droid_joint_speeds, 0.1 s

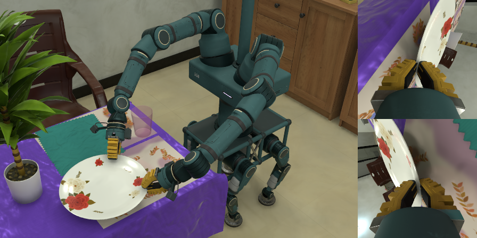R joints -13 82 7 46 17 18 32, 788 156 72, 50 58 -64, -42 -48 -77, 2. L joints 41 71 37 48 4 44 3, 771 354 73, 58 -57 -58, 41 -40 82, 1. Torso joints 12. Camera 1327 1264 1109, -49 -65 -58, -80 60 0

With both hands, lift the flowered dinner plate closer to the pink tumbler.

[0.02, -0.24, 0.11, 0.50, -0.01, -0.43, -0.14, 1.00, 0.19, -0.14, 0.17, 0.38, 0.06, -0.24, -0.23, 1.00, 0.000]
